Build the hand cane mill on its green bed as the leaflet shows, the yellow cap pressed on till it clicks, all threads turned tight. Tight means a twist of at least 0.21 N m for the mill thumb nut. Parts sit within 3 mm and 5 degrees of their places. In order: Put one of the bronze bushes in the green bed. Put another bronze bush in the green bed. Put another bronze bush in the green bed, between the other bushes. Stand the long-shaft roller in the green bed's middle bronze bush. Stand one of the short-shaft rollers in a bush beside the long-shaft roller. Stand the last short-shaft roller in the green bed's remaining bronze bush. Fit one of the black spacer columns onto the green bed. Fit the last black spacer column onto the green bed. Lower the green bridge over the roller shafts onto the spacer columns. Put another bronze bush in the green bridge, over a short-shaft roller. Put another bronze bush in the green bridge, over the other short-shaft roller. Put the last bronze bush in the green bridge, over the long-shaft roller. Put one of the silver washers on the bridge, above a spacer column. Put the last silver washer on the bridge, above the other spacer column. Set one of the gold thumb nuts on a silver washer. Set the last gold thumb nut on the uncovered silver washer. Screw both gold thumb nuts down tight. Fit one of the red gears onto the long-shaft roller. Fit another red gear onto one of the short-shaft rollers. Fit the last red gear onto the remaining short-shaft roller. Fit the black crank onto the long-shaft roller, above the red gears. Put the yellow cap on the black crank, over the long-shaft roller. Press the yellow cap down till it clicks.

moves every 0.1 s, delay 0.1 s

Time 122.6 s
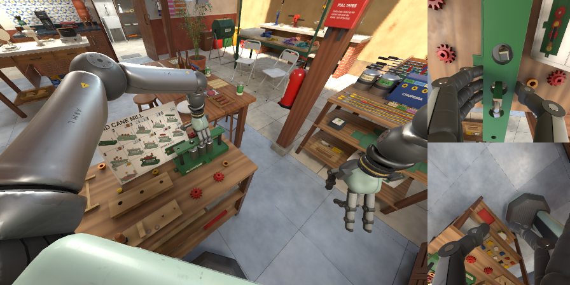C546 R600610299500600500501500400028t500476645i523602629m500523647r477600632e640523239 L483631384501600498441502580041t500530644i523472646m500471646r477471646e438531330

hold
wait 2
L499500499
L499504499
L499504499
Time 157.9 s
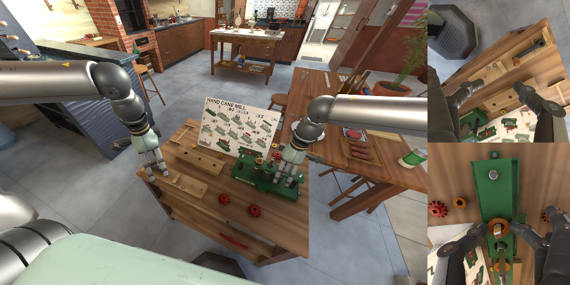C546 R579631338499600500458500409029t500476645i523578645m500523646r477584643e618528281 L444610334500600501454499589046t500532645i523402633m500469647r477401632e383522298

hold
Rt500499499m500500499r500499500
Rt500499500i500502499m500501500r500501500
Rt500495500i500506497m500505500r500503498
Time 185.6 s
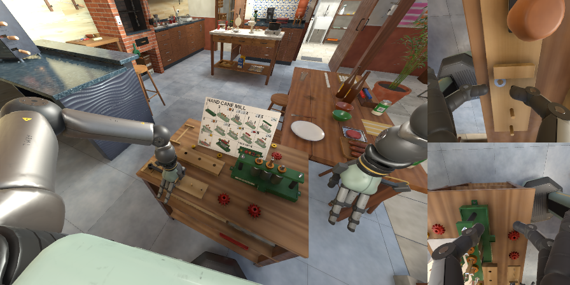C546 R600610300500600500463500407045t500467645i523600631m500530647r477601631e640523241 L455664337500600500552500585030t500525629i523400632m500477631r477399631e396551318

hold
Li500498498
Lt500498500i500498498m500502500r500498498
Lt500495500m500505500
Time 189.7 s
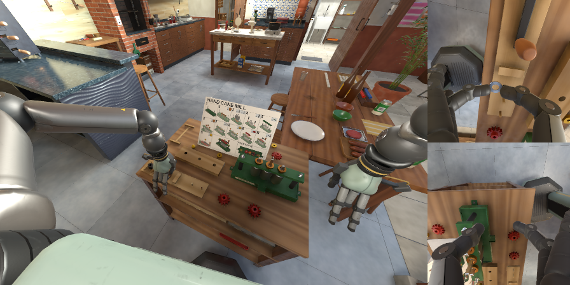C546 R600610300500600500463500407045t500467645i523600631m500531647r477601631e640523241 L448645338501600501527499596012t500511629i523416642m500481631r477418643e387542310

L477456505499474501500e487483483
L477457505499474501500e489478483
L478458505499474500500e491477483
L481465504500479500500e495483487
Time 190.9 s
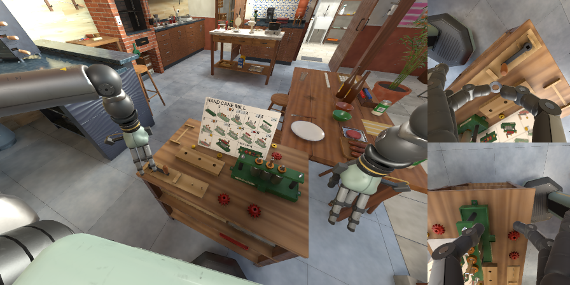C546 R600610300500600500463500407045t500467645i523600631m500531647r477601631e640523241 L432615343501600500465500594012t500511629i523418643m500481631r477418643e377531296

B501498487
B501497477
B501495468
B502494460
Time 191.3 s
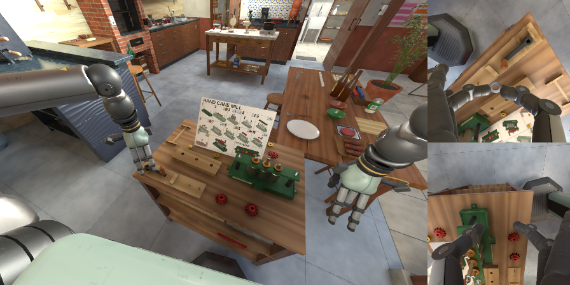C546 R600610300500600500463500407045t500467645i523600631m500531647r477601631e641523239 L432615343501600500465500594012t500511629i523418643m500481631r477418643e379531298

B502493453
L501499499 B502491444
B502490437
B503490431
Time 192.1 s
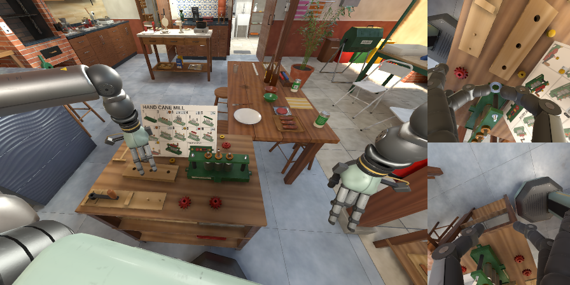C546 R600610300500600500463500407045t500467645i523600631m500530647r477601631e642523236 L432615343501600500465500594012t500511629i523418643m500481631r477418643e381531300

B503487421
B503487419
B503488421
B503489424
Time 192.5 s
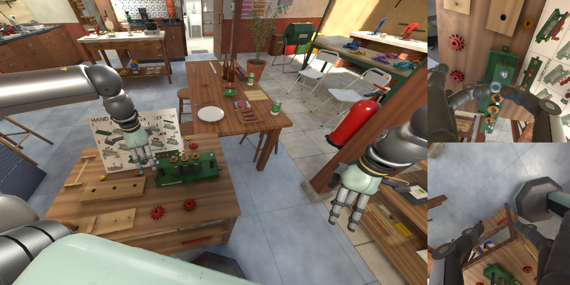C546 R600610300500600500463500407045t500467645i523600631m500531647r477601631e642524237 L432615343501600500465500594012t500511629i523418643m500481631r477418643e381531300

B503489429
B502490433
B502491439
B502492447
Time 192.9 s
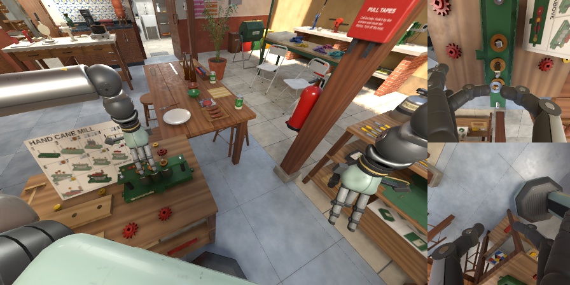C546 R599610300500600500463500407045t500467645i523600631m500531647r477601631e641524238 L432615343501600500465500594012t500511629i523418643m500481631r477418643e379531299

B502493453
B502494461
B501495471
B501497480
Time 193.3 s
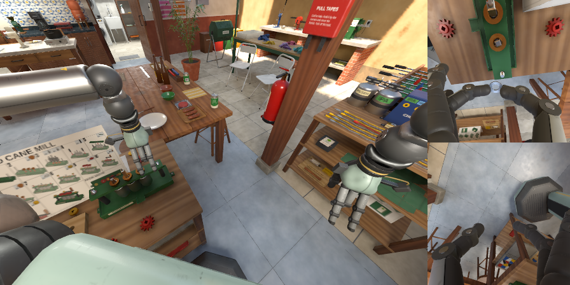C546 R599610300500600500463500407045t500467645i523600631m500531647r477601631e640524240 L432615343501600500465500594012t500511629i523418643m500481631r477418643e378531297

B500499489
hold
hold
hold
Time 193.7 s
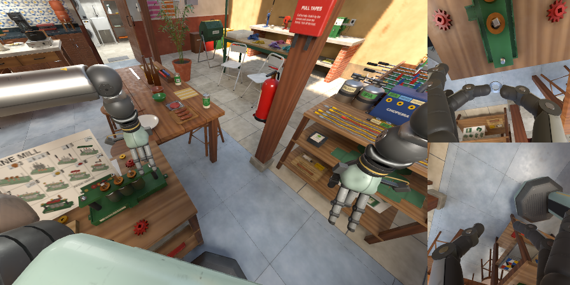C546 R600610300500600500463500407045t500467645i523600631m500531647r477601631e640524241 L432615343501600500465500594012t500511629i523418643m500481631r477418643e377531296

hold
hold
L493511501500491500500
L486523503500483501500
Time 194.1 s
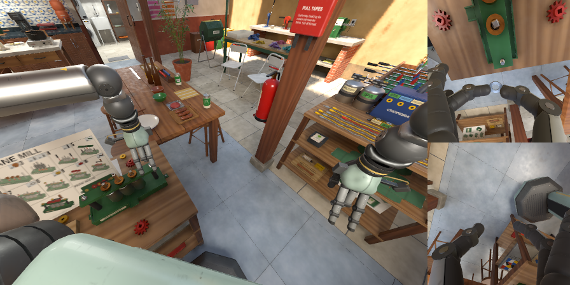C546 R600610300500600500463500407045t500467645i523600631m500531647r477601631e640523241 L432615343501600500464500593012t500511629i523418643m500481631r477418643e377532296

L485527503499483501500
L488523503499489501500
L494513501500495501500
hold
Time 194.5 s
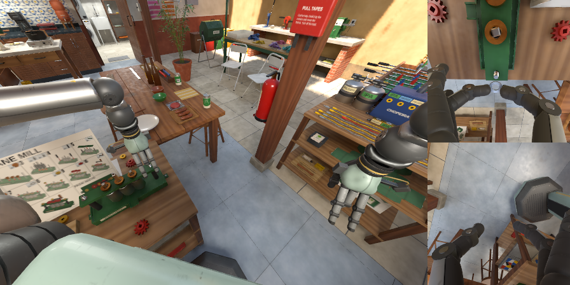C546 R600610300500600500463500407045t500467645i523600631m500530647r477601631e640523241 L426626345499600499445500584012t500511629i523418643m500481631r477418643e377536297

L501499498
L500499499500500500500
L500499499
L500501499
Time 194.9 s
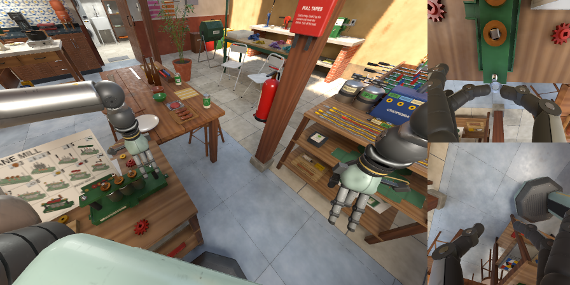C546 R600610300500600500463500407045t500467645i523600631m500531647r477601631e640523241 L426626345499600499445500583012t500511629i523418643m500481631r477418643e376536297

L502507498
L504513498501500500500
L504515498
L501512498
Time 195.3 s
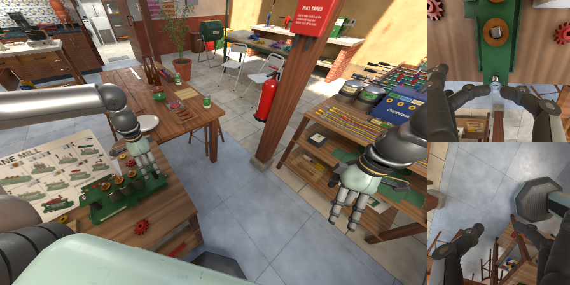C546 R600610300500600500463500407045t500467645i523600631m500530647r477601631e640524241 L427630345499600500445500583012t500511629i523418643m500481631r477418643e377537298

L500506499
hold
hold
Lt500497497m500504499
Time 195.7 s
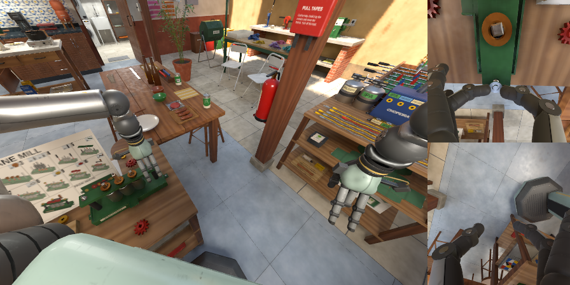C546 R600610300500600500463500407045t500467645i523600631m500531647r477601631e640523241 L428633344499600500445499583012t500511629i523418643m500481631r477418643e377538298

L500500499
L500503499
L500506499
L500506499
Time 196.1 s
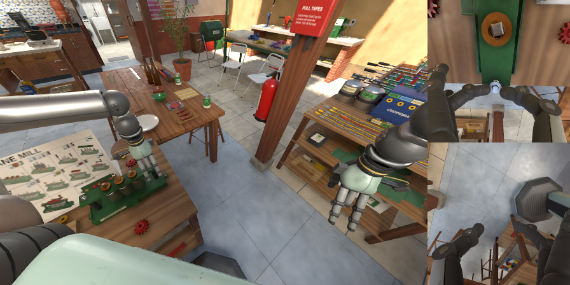C546 R600610300500600500463500407045t500467645i523600631m500531647r477601631e640523241 L427634344499600500445499583012t500511628i523418643m500481631r477418643e377538299

L500506499e503498503
hold
hold
hold
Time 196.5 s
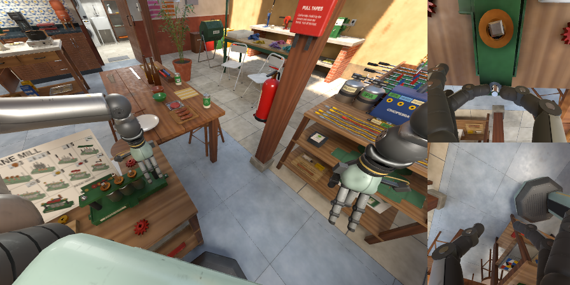C546 R600610300500600500463500407045t500467645i523600631m500531647r477601631e640523241 L427636344499600500445499583012t500510628i523418643m500480631r477418643e378538299

hold
Lt500498499m500505497
L501499498
hold
hold
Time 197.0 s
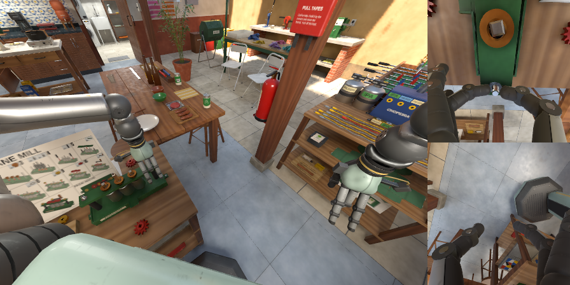C546 R600610300500600500463500407045t500467645i523600631m500530647r477601631e640523241 L428636344499600500445499583012t500511628i523418643m500481631r477418643e378538299

hold
Lt500499499m500502499
Lt500499500m500500501
Lt500501500m500499500
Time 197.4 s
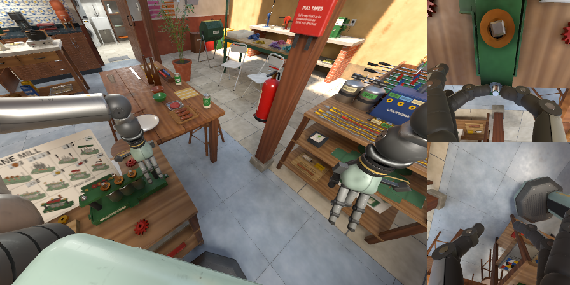C546 R600610300500600500463500407045t500467645i523600631m500531647r477601631e640523241 L428636344499600500445499583013t500511628i523418643m500481631r477418643e378538299

hold
Lt500502500m500498500
Lt500504500i500496498m500497500r500496498
Lt500508500i500488493m500498500r500488493
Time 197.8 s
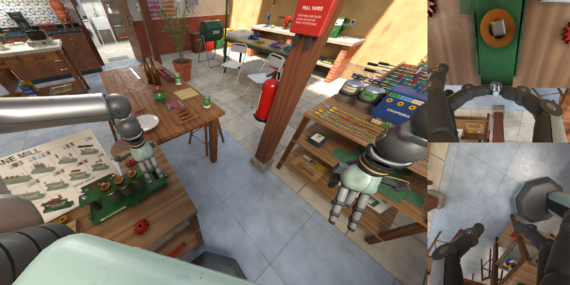C546 R600610300500600500463500407045t500467645i523600631m500531647r477601631e640523241 L428636344499600500445499583016t500513628i523417643m500479631r477417643e378538299

Li500487491m500499500r500487492
Li500488491m500501500r500487491
Lt500503501i500490492m500502500r500490492
L500494499m500503500r500493494
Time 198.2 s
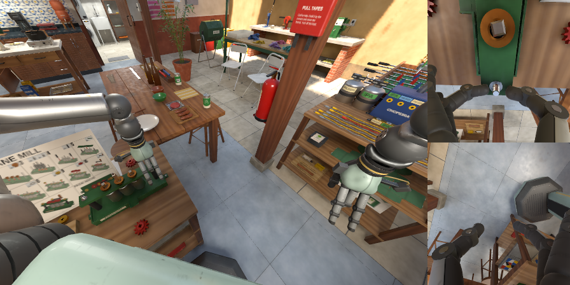C546 R600610300500600500463500407045t500467645i523600631m500530647r477601631e640523241 L428636344499600500445499583023t500519628i523404634m500479631r477403634e378538299

L500485498m500502500
L500483498i500498498r500498498
hold
Li500499499r500499499
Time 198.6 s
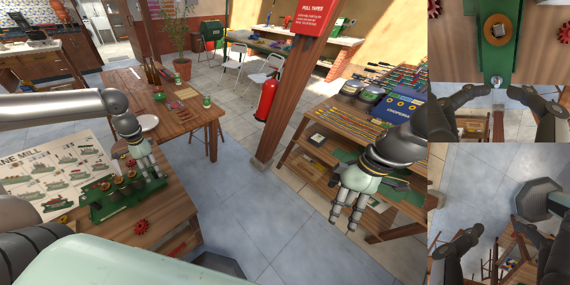C546 R600610300500600500463500407045t500467645i523600631m500531647r477601631e640523241 L428631344499600500445499583022t500521629i523398629m500481631r477398630e377537298

hold
hold
L499499499t500502502m500498502
Lt500513512m500487511
Lt500533518m500467517
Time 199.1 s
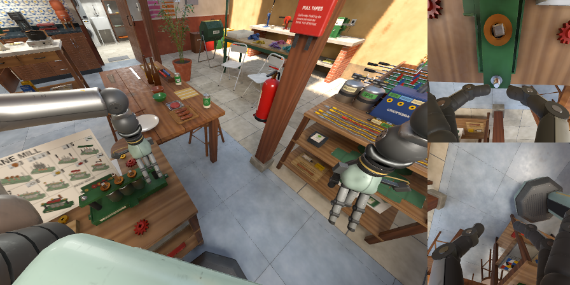C546 R600610300500600500463500407045t500467645i523600631m500531647r477601631e640523241 L427631344499600500445499583024t500522630i523398629m500480632r477398629e377537298

Lt500546514m500458514
Lt500542505m500463505
Lt500528498m500475498
Lm500487498
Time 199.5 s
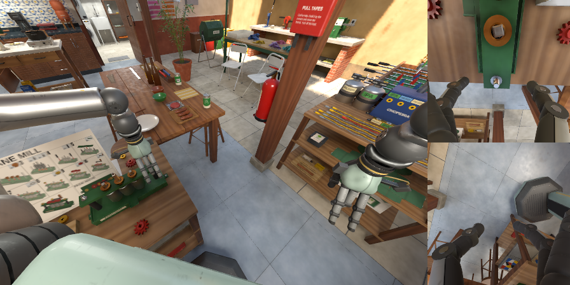C546 R600610300500600500463500407045t500467645i523600631m500531647r477601631e640523241 L427631344499600500445499583115t500567647i523398629m500435648r477398629e377537298

hold
hold
L499483500t500498500m500505500
L498470502500497500500t500494500m500508500
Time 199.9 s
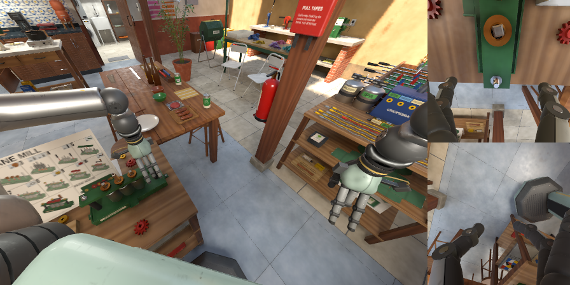C546 R600610300500600500463500407045t500467645i523600631m500531647r477601631e640523241 L427631344499600500445499583126t500575645i523398629m500426647r477398629e377537298

L494476506500480500500t500491500m500510500
L490488510500463500500t500489499m500510499e502495501
L488496514500455499500t500491499m500510499
L487499516500453499500t500492500m500511500
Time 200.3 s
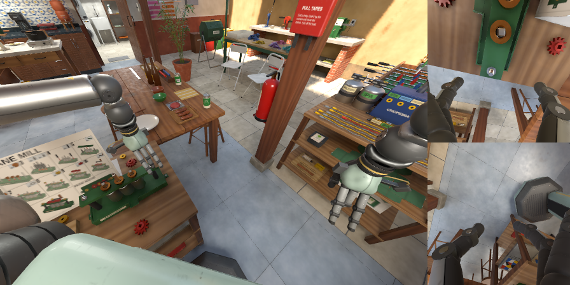C546 R600610300500600500463500407045t500467645i523600631m500531647r477601631e640523241 L424622348499600500418499557107t500564645i523398629m500439647r477398629e376534297

L487500515500453499500t500494500m500511500
L487499515500453500500t500494500m500511500
L486499515500452500500t500493500m500511500e504499505
L487500514501453500500t500492499m500511500e503499504
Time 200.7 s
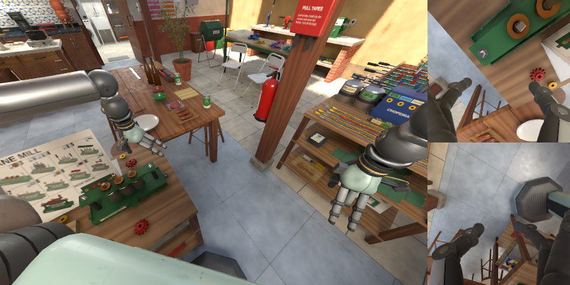C546 R600610300500600500463500407045t500467645i523600631m500531647r477601631e640523241 L418622355500600500401500489087t500557645i523398629m500452647r477398629e377536298

L487501514503454501500t500491499m500512500e503500504
L487501514504455502500t500491500m500512500
L487501514503454503500t500491500m500510500
L488502515503453504500t500491500m500505500
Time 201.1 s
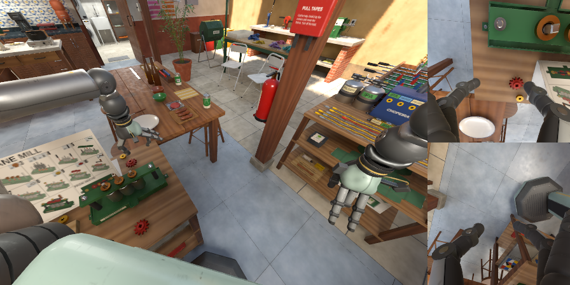C546 R600611300500600500463500407045t500467645i523600631m500530647r477601631e640524241 L412623362497600503432500427064t500548645i523398629m500466647r477398629e379536300

L489503514502455504500t500491500m500504500e514495515
L487505513501457504500t500491500m500502500e517490516
L482508514501462505500t500490500e518496518
L477513515501471505500t500498500i500501501m500505499r500501501e516503517
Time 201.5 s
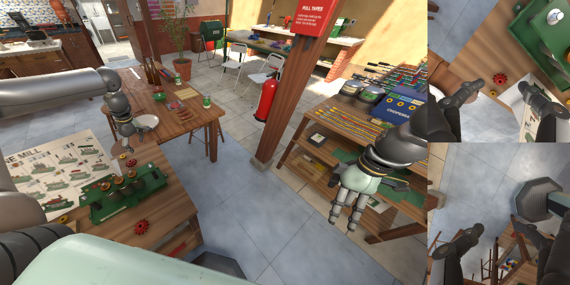C546 R600610300500600500463500407045t500467645i523600631m500530647r477601631e640524241 L406625368488599500491499400050t500538645i523398629m500471647r477398629e385534306

L470522514500484504500t500496499i500503503m500509498r500503503e512509514
L464528514500495503500t500498500i500499500m500499500r500499500
L462531512500500503500t500499500m500498501
L461533511500501504500t500496500m500495501
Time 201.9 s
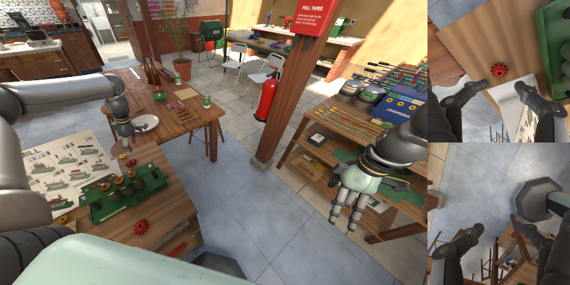C546 R600610300500600500463500407045t500467645i523600631m500531647r477601631e640523241 L392635375483598497512499401042t500534645i523398630m500474646r477398630e389539311

L462533511500500504500t500497500
L465531511501500503500
L470525509501501503500e510524510
L477518506e509523507
